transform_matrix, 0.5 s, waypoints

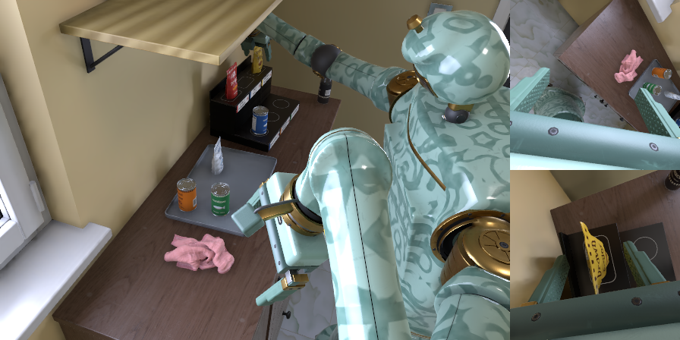R 462 -733 1006, -17 -46 -87, -94 35 0, 71. L 403 257 1159, 40 -18 -90, 29 -91 30, 110. Base. Camera 403 632 1609, 2 -78 -63, -100 -7 5
right matrix: -0.305 -0.937 -0.170 0.462 -0.815 0.349 -0.463 -0.733 0.493 -0.003 -0.870 1.006; gripper: 0.071
left matrix: 0.872 0.286 0.397 0.403 0.378 -0.909 -0.177 0.257 0.310 0.304 -0.901 1.159; gripper: 0.110
base: 0.000 0.000 0.000

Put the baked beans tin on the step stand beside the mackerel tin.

right matrix: -0.340 -0.925 -0.170 0.467 -0.800 0.379 -0.465 -0.706 0.495 -0.022 -0.869 1.034
left matrix: 0.872 0.285 0.398 0.403 0.378 -0.909 -0.177 0.257 0.311 0.305 -0.900 1.159
